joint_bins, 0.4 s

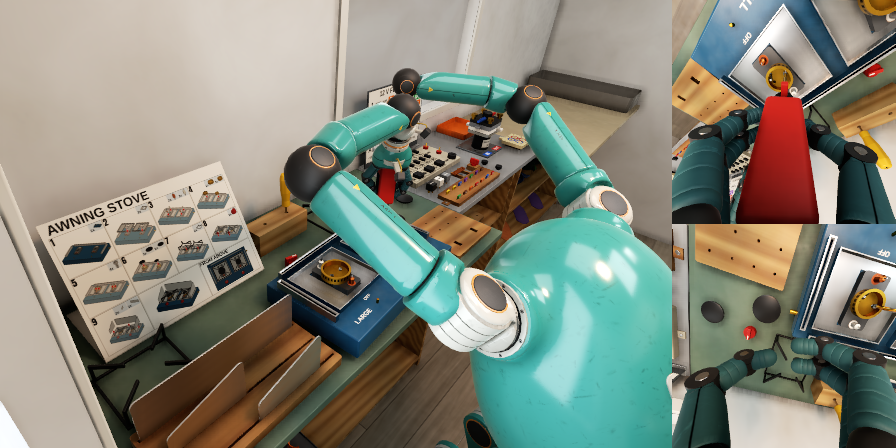R joints 145 55 -100 72 -61 91 105, 597 -146 213, 1 0 -100, -48 87 0, 13, tips 0 -16 130, 12 15 130, -12 14 131. L joints 144 55 -82 104 -74 80 138, 494 3 233, 25 -18 -95, 56 83 -1, 35, tips 0 25 144, 12 -27 146, -12 -28 146. Torso joints 347. Base. Camera -137 725 752, 62 -56 -55, -64 -76 5

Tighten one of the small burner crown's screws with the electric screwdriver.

128 128 128 127 128 128 127 27 128 128 128 128 128 128 128 128 128 125 127 127 129 126 126 129 40 128 128 128 128 128 128 128 128 128 128 128 128 128
